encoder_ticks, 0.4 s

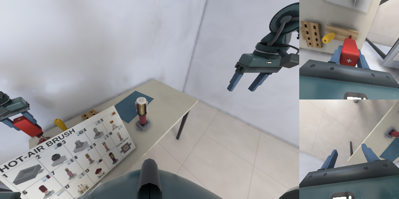R joints 136 61 -122 96 -69 96 -150, 442 -360 414, 1 0 -100, 0 100 0, 75. L joints 110 86 -113 85 -89 87 43, 390 565 249, 1 0 -100, -70 71 0, 42. Torso joints 432. Base. Head 0 40. Camera 114 0 630, 76 0 -64, 0 -100 0
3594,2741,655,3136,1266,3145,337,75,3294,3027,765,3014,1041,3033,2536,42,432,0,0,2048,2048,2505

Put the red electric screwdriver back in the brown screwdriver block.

3594,2741,655,3136,1266,3145,337,75,3273,3025,757,3012,1043,3004,2536,32,432,0,0,2048,2048,2504
